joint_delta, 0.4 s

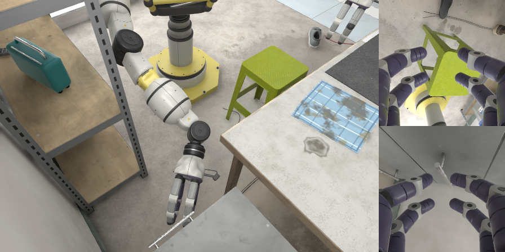R joints 92 -5 -116 36 25 -57 103, 1221 -135 84, 88 -33 -33, 31 -10 94, 33, tips 30 -29 234, 29 29 234, -29 29 234, -29 -29 234. L joints 63 106 -40 112 -63 84 -30, 520 707 302, 18 -27 -95, 72 -61 31, 60, tips 30 43 235, 29 -43 235, -29 -43 235, -29 42 235. Torso joints 189. Camera 1534 -134 1076, -59 7 -80, 13 99 -1

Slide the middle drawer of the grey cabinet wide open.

R472488497392477664475501t500499501i500500500m500501500r500500500 L501501498500502498498501t500500500i500500500m500500500r500500500
